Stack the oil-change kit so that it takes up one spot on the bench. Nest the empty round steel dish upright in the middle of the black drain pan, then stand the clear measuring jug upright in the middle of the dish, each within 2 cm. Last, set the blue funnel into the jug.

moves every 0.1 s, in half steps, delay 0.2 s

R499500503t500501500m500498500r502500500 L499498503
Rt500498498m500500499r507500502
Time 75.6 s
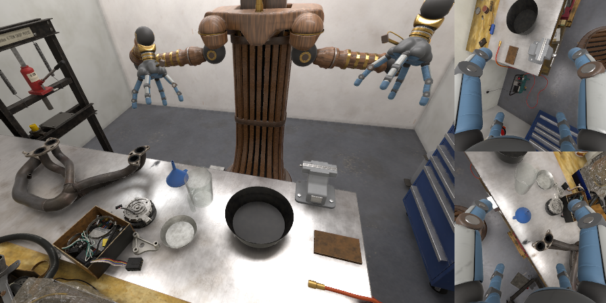C540 R412620489508586450400508497195t500390679i609500679m500609679r391500679e366613604 L640601443461586467432497573195t500610679i610500679m500390679r390500679e702613533

R499498503m500500499r513500504
Rt500500499m500498500r513500504
Rt500503500m500497500r513500503
Rt500504501m500496501r513500503
Rt500504501m500496500r513500502
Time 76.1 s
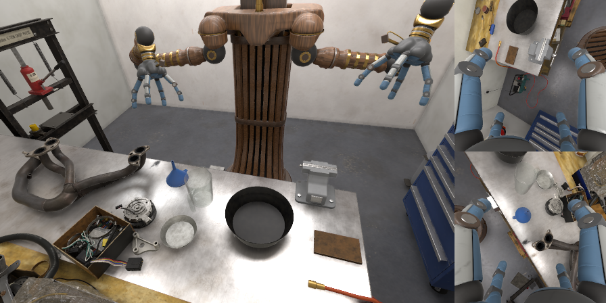C540 R412620489508586450400508497195t500389677i609500679m500608678r402500682e366613604 L640601443461586467432497573195t500610679i610500679m500390679r390500679e702613533

Rt500504501m500496500r513500502
Rt500504501m500497500r513500501
Rt500504500m500496500r513500501
Rt500504500m500496500r513500500
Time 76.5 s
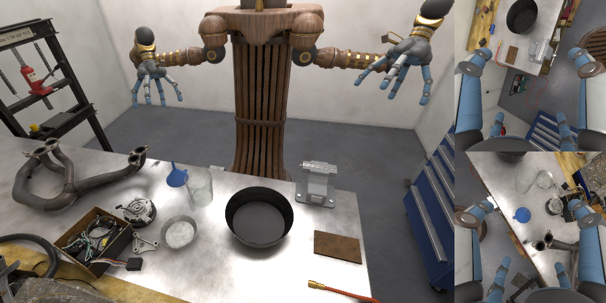C540 R412620489508586450400508497188t500395678i609500679m500602679r418500685e366613604 L640601443461586467432497573195t500610679i610500679m500390679r390500679e702613533

Rt500504500m500496500r513500500
Rt500506500m500496500r513500499
Rt500506500m500496500r513500499
Rt500507500m500496500r513500498
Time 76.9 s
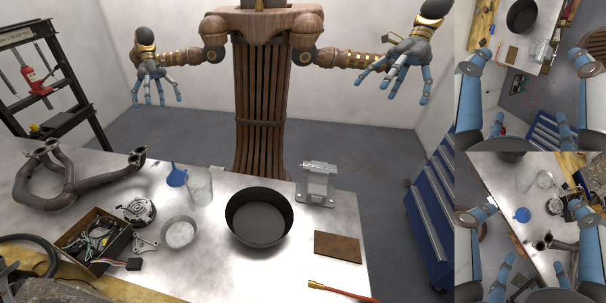C540 R412620489508586450400508497178t500400679i609500679m500597679r434500686e366613604 L640601443461586467432497573195t500610679i610500679m500390679r390500679e702613533

Rt500505500r513500498
R500498504r513500497
Rr513500497
Rt500501500r512500496
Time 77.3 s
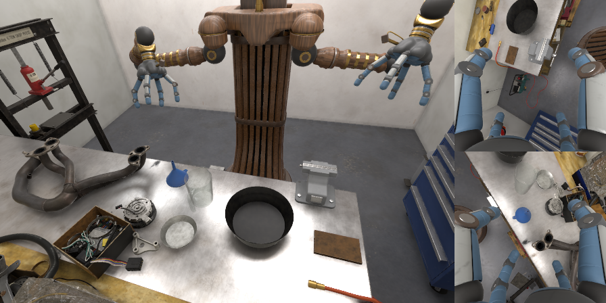C540 R412620489508586450400508497165t500409679i609500679m500593679r450500684e366613604 L640601443461586467432497573195t500610679i610500679m500390679r390500679e702613533

Rr512500496
Rr512500496
R500502500r512500495
R503510483r512500495
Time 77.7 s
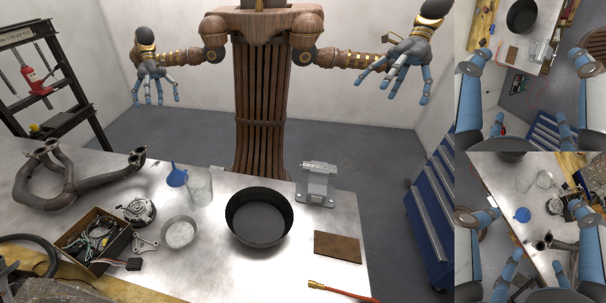C540 R412620489508586450400508497163t500410679i609500679m500593679r466500680e366613604 L640601443461586467432497573195t500610679i610500679m500390679r390500679e702613533

R509520461503500501500r511500494
R515532436r511500494
R518540419503498503500t500499500r511500494e496498418
R521544411503498503500r510500493e500494412
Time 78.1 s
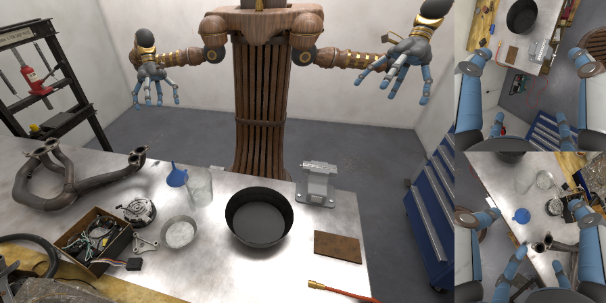C540 R413622485508587451400508497163t500410679i609500679m500593679r480500674e366613600 L640601443461586467432497573195t500610679i610500679m500390679r390500679e702613533

R522544409503498503500r510500493e504496408
R522546409503500503500r510500493e508502406
R521546407503500503500r509500492e512508406
R520546405r509500492e518504408
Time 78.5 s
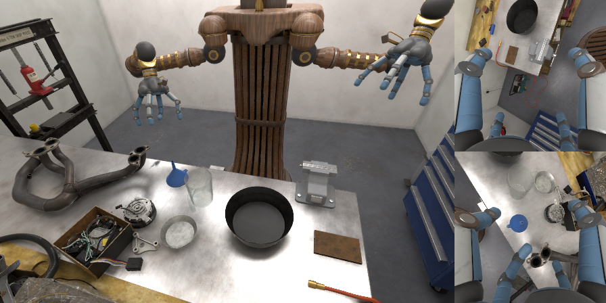C540 R416632465508589455400507496164t500409679i609500679m500593679r493500665e365613581 L640601443461586467432497573195t500610679i610500679m500390679r390500679e701613533

R520546405502498504500r509500492
R521546407503498503500r508500491
R521546407503500503500r508500491
R521546407502500504500r508500491e535508414
